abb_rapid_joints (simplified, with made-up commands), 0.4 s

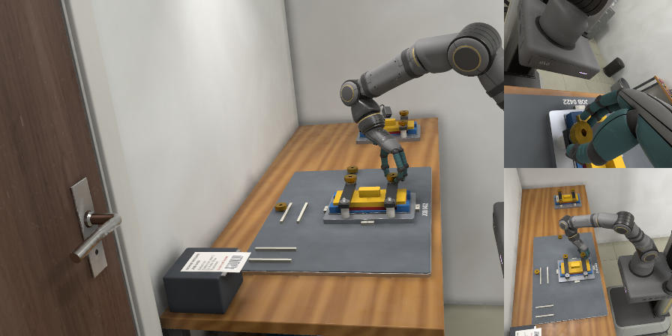R joints -3 29 -30 90 28 100 -161, 396 -75 834, 0 0 -100, -64 77 0, 35, tips 13 16 105, 20 64 105, 6 63 106. Torso joints 389. Base. Camera 285 1287 1338, 30 -90 -31, -95 -27 -14
MoveAbsJ [-3.3,29.4,-29.8,89.8,27.5,100.1,-161.3], v10, fine, tool0;
g_MoveTo 34.8;
Set_thumb [13.0,15.8,104.7];
Set_index [20.4,63.6,105.2];
Set_middle [5.8,62.8,105.6];
Set_torso [389.2];
Set_base [0.0,0.0,0.0];

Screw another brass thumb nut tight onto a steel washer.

MoveAbsJ [-3.3,29.4,-29.7,89.8,27.5,100.1,-161.5], v10, fine, tool0;
g_MoveTo 25.0;
Set_thumb [13.0,21.8,104.7];
Set_index [20.4,58.6,105.2];
Set_middle [5.8,56.8,105.6];
Set_base [-0.1,-0.1,0.0];
